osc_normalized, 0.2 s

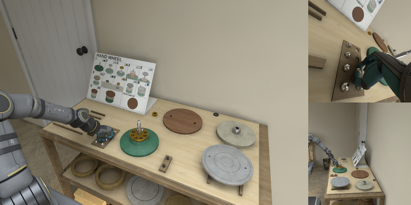R 479 63 14, 0 0 -100, 85 -53 0, 5, tips 15 26 90, 15 50 91, 5 37 60. Base. Camera -71 -422 701, 77 33 -55, 41 -91 2

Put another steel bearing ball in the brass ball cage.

[0.000, 0.003, 0.022, 0.000, 0.000, 0.000, 1.00, 0.000, 0.000, 0.000, 0.001, -0.001, 0.001, 0.000, 0.001, -0.015, 0.000, 0.000, 0.000]
